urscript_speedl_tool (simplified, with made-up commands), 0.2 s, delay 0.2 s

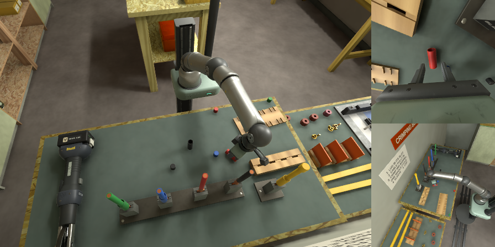R 219 788 342, -15 98 16, -73 -1 -68, 41. Base. Camera 1938, 1 85 53, 100 -1 0

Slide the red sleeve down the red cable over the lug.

speedl(in_tool([0.000, -0.002, 0.000, 0.00, 0.00, 0.00]), a=5)
rq_move(159)
set_base([0.000, 0.000, 0.00])
